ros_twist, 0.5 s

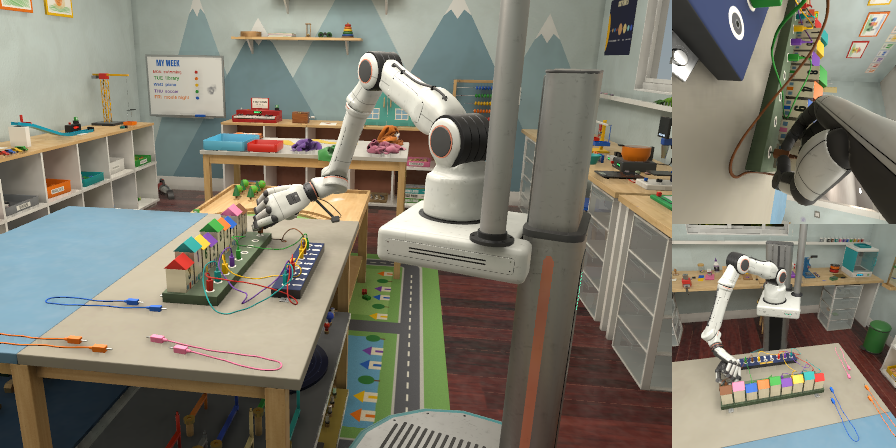R 734 -161 809, 80 -2 -59, 10 99 10, 0, tips 23 51 154, 26 80 157, 9 64 89, -14 61 79, -31 59 72. Base. Camera -274 1303 1338, 43 -86 -28, -89 -45 2

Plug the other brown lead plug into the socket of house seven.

twist: {linear: {x: 0.002, y: 0.003, z: -0.004}, angular: {x: -0.02, y: 0.00, z: 0.00}}
gripper: {position: 0.000}
thumb: {thumb_x: 0.003, thumb_y: 0.016, thumb_z: -0.008}
index: {index_x: 0.003, index_y: -0.014, index_z: -0.011}
middle: {middle_x: 0.000, middle_y: 0.000, middle_z: -0.003}
ring: {ring_x: -0.002, ring_y: 0.002, ring_z: -0.001}
little: {little_x: -0.001, little_y: 0.002, little_z: -0.001}
cmd_vel: {linear: {x: 0.000, y: 0.000}, angular: {z: 0.000}}
